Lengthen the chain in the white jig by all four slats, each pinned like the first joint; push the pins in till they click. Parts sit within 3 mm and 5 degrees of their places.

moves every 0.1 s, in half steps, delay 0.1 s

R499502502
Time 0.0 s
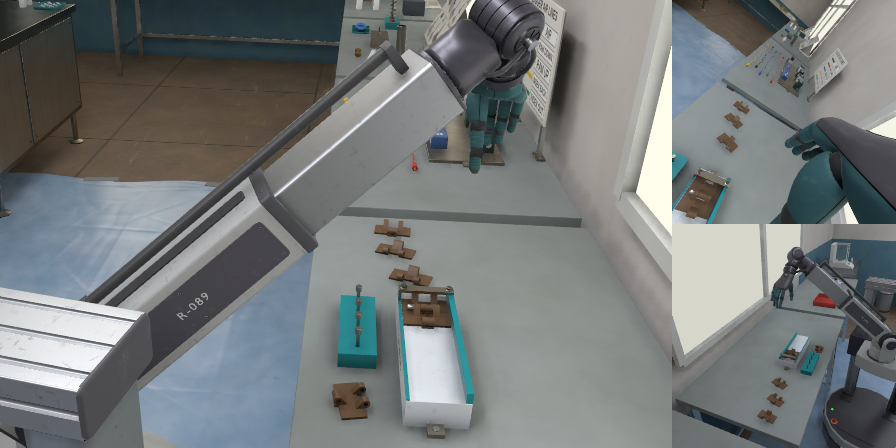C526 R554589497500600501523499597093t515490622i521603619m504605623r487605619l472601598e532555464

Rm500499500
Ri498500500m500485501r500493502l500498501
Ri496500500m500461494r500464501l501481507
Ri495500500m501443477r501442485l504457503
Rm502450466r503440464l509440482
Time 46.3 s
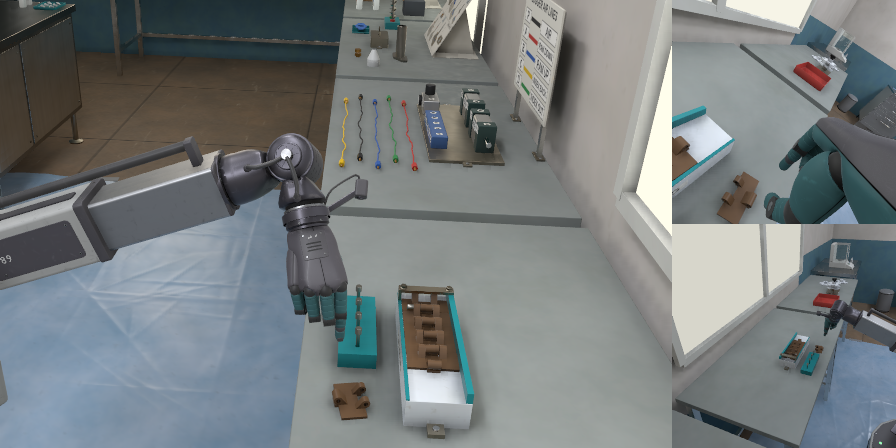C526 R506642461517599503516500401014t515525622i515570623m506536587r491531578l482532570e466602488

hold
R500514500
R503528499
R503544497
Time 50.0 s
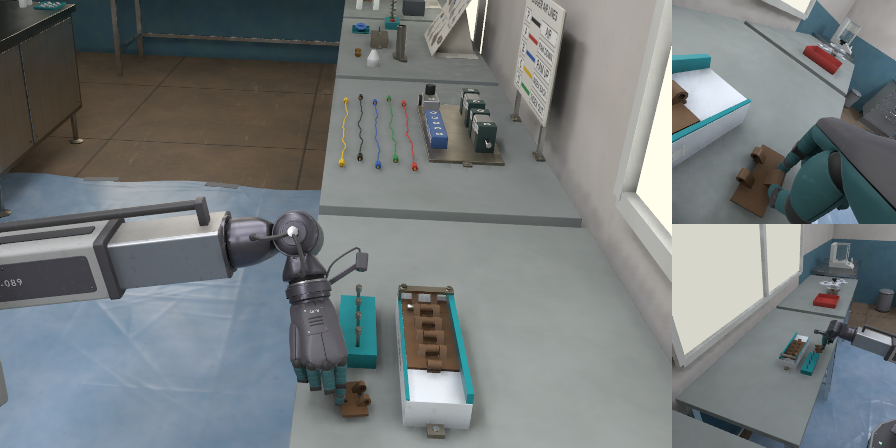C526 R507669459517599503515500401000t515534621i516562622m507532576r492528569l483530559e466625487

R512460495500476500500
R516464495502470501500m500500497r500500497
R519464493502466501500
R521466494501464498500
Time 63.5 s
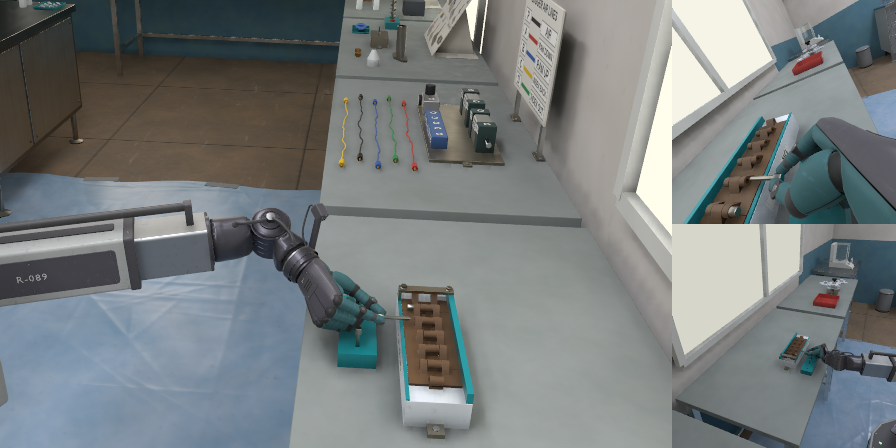C526 R523660495591542496493505400000t517541622i517561622m507532570r492529564l483531556e453642520

R506504500
R506504500
R508504501t501512495i501489497
R510504501t500510496i501491498
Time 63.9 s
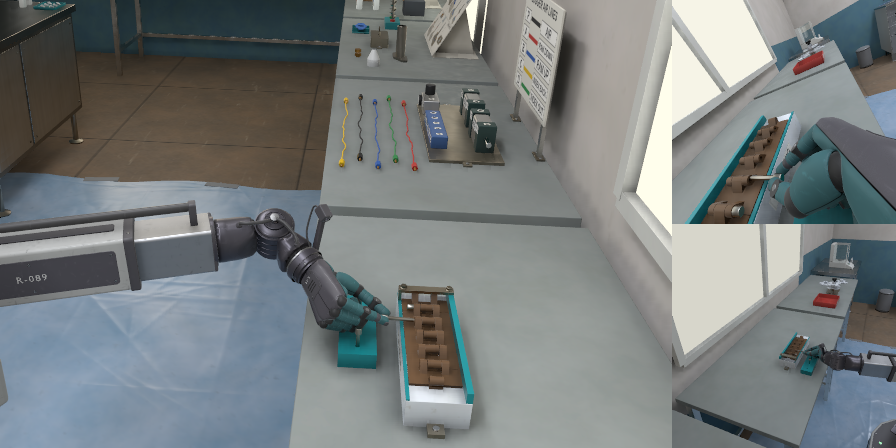C526 R524660495590542496493505400000t518541621i517561622m507532570r492529564l483531556e455643520

R506504500i501491498
Rt501511496i501488497
Rt502512495i502486496
Rt502513495
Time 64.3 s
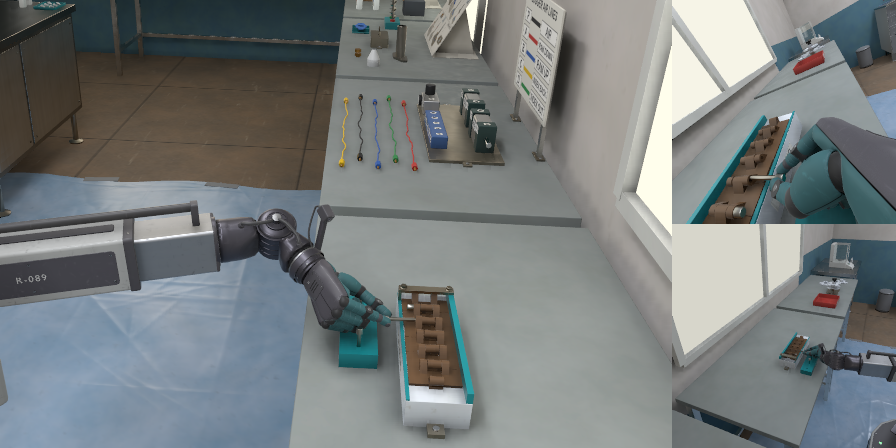C526 R525660495590542496493505400000t516541621i516561622m507532569r492529564l483531556e456643520

hold
R499504502
R495504503
R493504502
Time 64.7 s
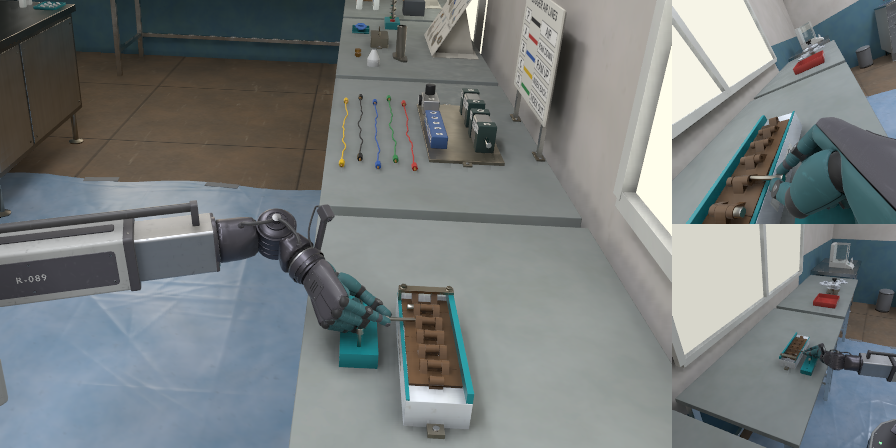C526 R525660495590542496493505400000t517541622i516561622m507532570r492529564l483531556e455643520

R491502501
R493502502499500502500t501511495i502489497
R497500501500498506500t500507498i501494499
R501500503501498509500t500505498i500495499m500500501l501500502
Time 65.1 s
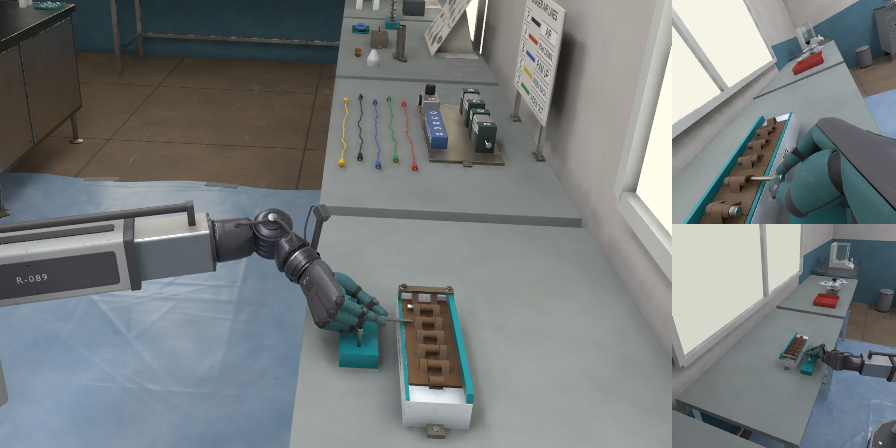C526 R523660495590543496493504400000t517541622i516561622m507532570r492529564l483531556e454642520

R501500503499498508500m500500502r500501500l501500503
R501500503500498506500m500500503
Rl500500503
hold
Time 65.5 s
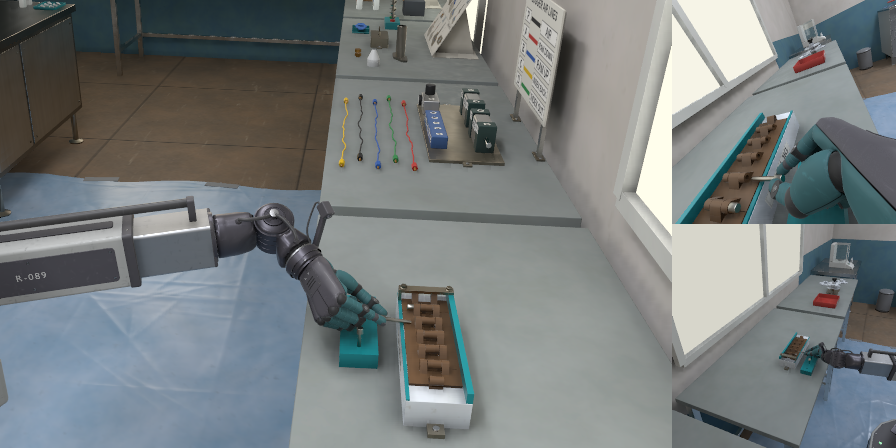C526 R523660495588548498495505400000t517540622i516561622m507532572r492529566l483531558e455640519

hold
R500502500500498494500
R498504499499496489500
R498504499499494489500
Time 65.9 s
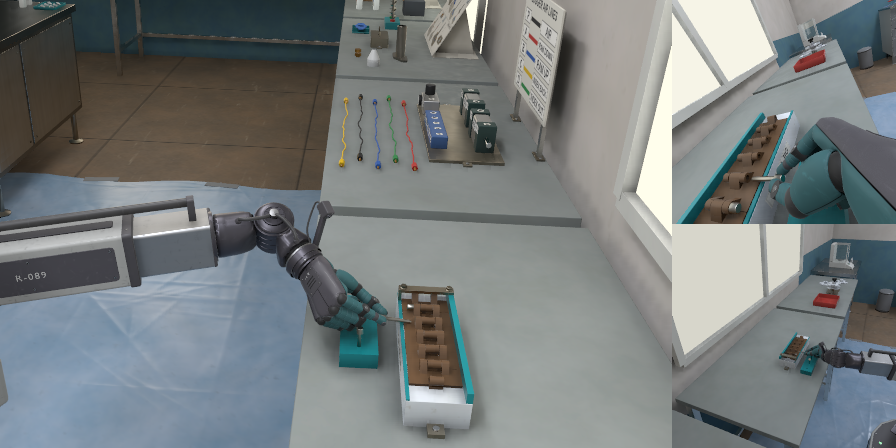C526 R523660495588547498495505400000t517540622i516561622m507532573r492530566l483531559e454640519

R500504500500494487500
R500504500500494487500
R498504499499496489500
R498504499500496487500
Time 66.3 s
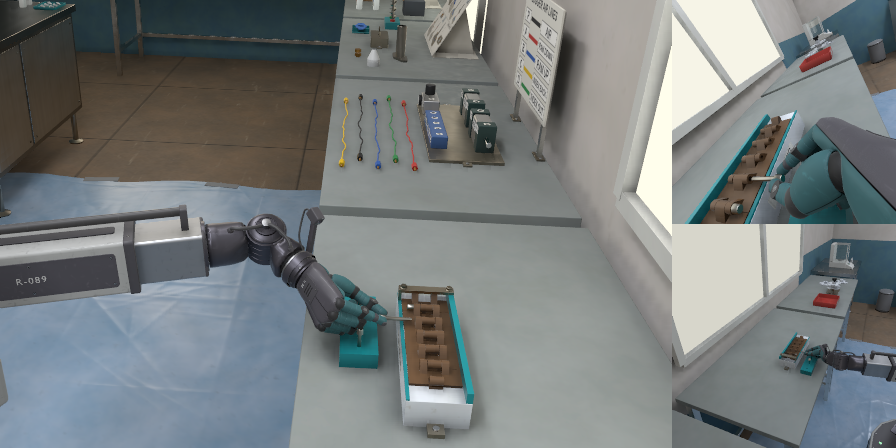C526 R523660495592539502500505400000t517540622i516561622m507532573r492530566l483531559e451644517

R500504500500494487500
Rt499507498i501494499m500500501r500500499
Rt499508497i501492498m500501500r499500498l501500501
Rt500510497i502491498m500500499l501500500
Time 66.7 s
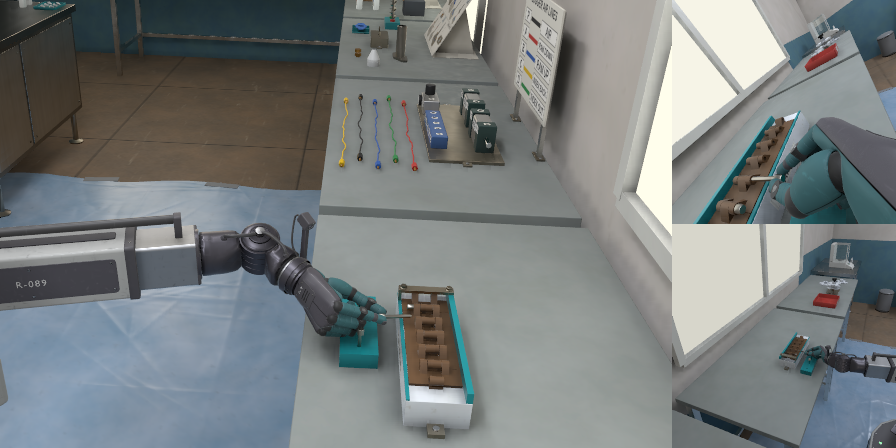C526 R523660495595532505504505400000t516540622i516561622m507532573r492530566l483531558e449647516

Rt501511495i502489497m500500498
Rt501513494i502487496m500500498r500500497
R502504501499504502500t501514494i502486496l501500500
R501504503500508506500t501513495
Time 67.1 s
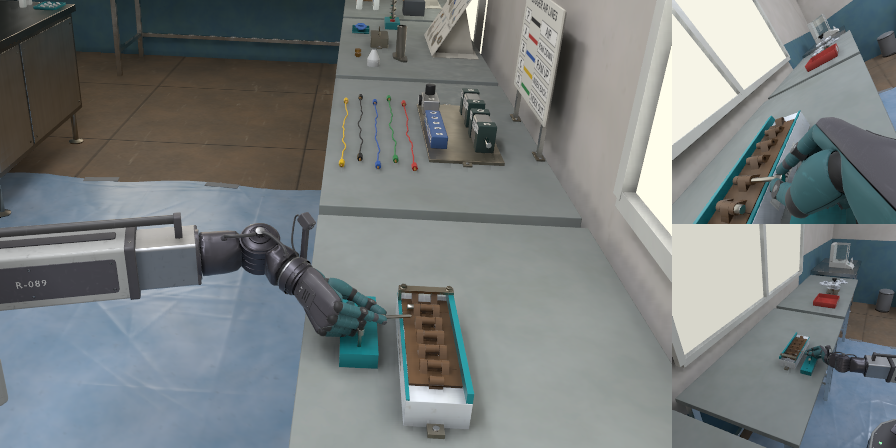C526 R523660495595532505504504400000t516541622i516561622m507533571r492529565l483531557e449647516

R499504504500510506500m500500499
R499502504500510506500t501510496i501488497
R499502502501506504500t501508497i500491498r499500498
Rt501506498i500493499
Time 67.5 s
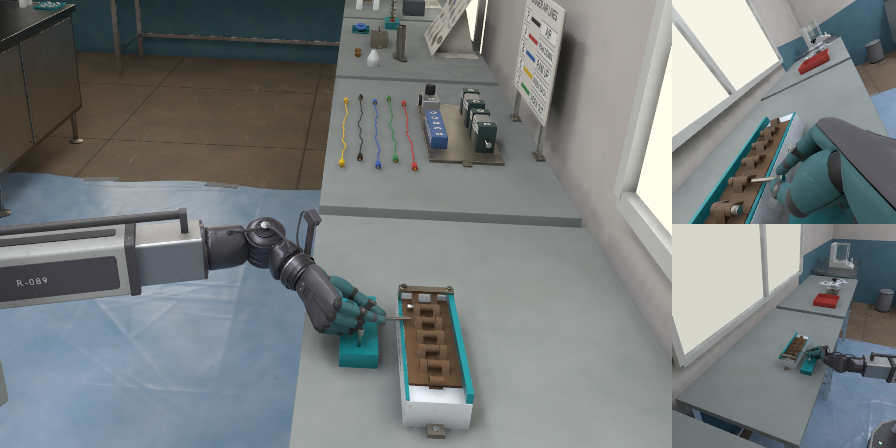C526 R523660495593537499497504400000t515541622i517561622m507533570r492529564l483531557e451645519

Rt501506498i501496499m500500501r499500499l500500501
Rm500500502l500500502
Rm500500503r500500501l500500503
R502500501
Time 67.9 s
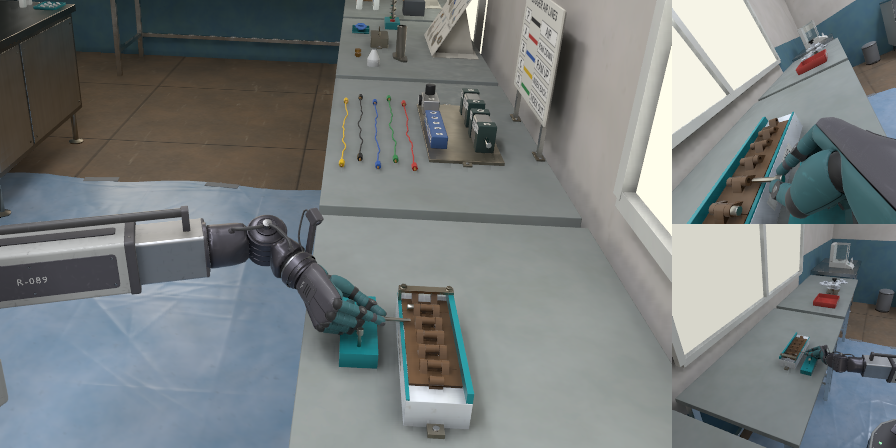C526 R523660495593537498496505400000t515540622i516560622m507533571r492529564l483530557e452645519

R504500501
R506502500
R508502501
R508502501
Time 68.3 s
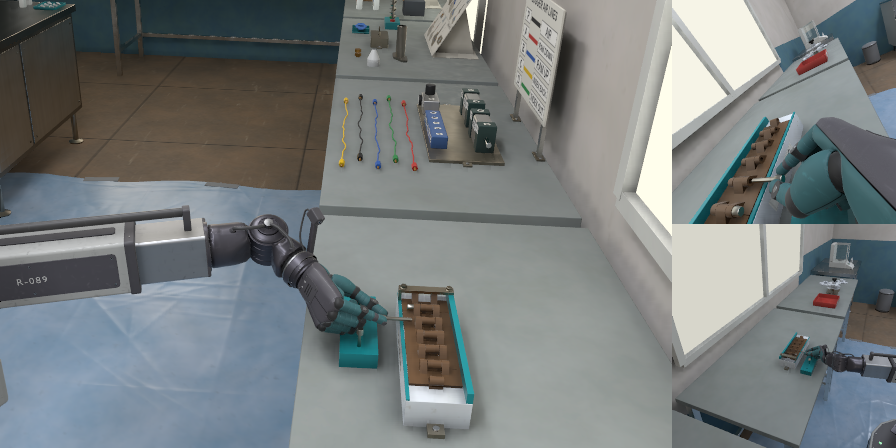C526 R524660495593537498496505400000t516540622i516560622m507533573r492529566l482530559e452645519

R508504501i500494499l501501501
R508504501t501509496i500493498r499500498l501501500
R508504501t502510496i501491498m500500499
Rt502511495i502489497m500500499r500500497l501500499
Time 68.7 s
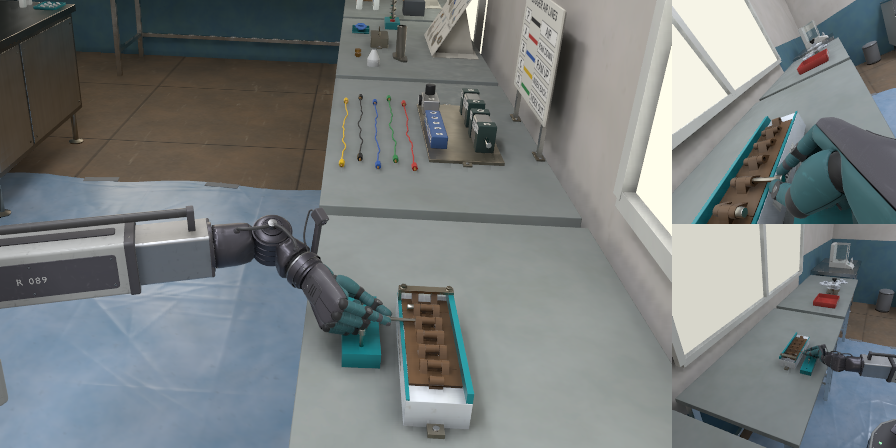C526 R525660495593537498496505400000t516540622i516561622m507533572r492529566l483531559e454645519

Rt501509497i501490498m500500498
hold
Rl501500500
Rt501510496i501492498
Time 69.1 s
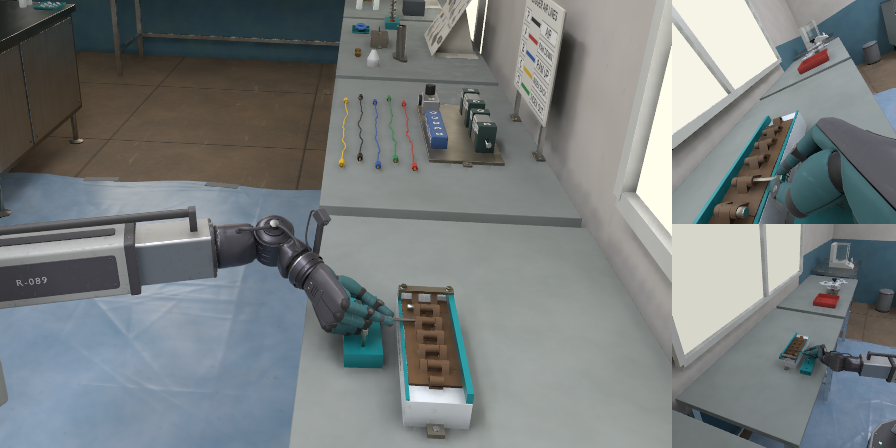C526 R526660495593537498496505400000t516540622i516560622m507533570r492529564l483531557e455645519

hold
hold
hold
Rt500506498i500496499
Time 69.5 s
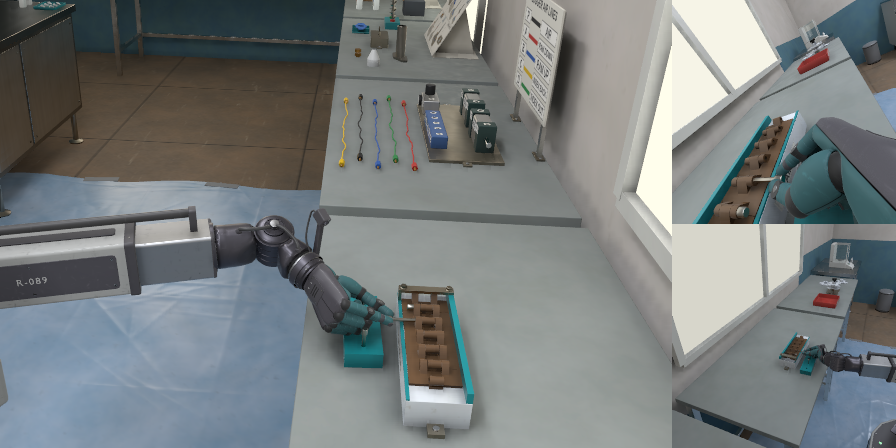C526 R526660495593537498496505400000t516540622i516560622m507533570r492529564l483531557e455645519

Rm500500502r499500500l501500502
R504502499
R509502499t501506498m500500503r499500501l501500503
R513502500t501507497i501493498m500500502l501500502
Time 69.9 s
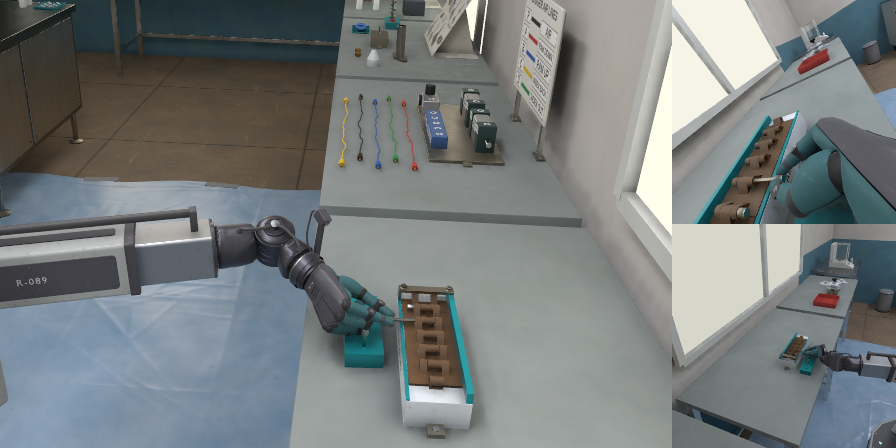C526 R526660495593537498496505400000t515540622i516561622m507533571r492529565l483530558e455645519

R516502501t501509497i501491498m500500501r500500498l501500500
R516502501i501490498m500500499
R513502500t501507497i501492498l500500499
R508502501t500503499i500497499r499500500l500500501
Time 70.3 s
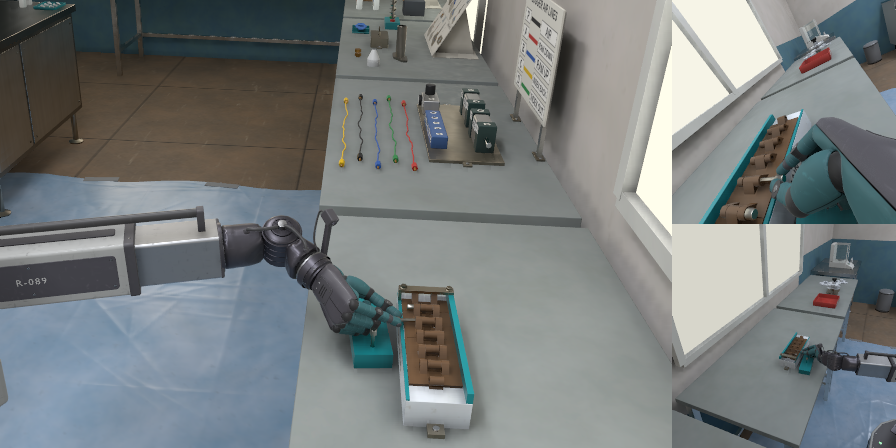C526 R529660495593537498496505400000t515541622i516560622m507533571r492529565l483530558e458645519

R504502501t501500500i500501500m500500501r500500501
R499502502t500499500i500501500
Ri500501500
R497504501t500499500i500501500
